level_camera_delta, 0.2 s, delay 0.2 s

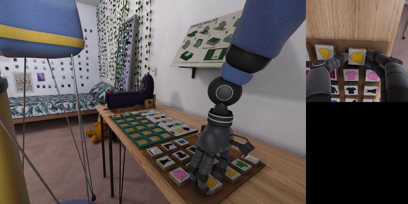R 180 312 349, 0 100 0, -86 0 -51, 46, tips 0 -35 176, 15 33 178, -15 33 178. Camera 1083, 1 23 97, 100 -4 0

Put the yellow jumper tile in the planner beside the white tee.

R497481505500500500484t500521494i500484496m500484496
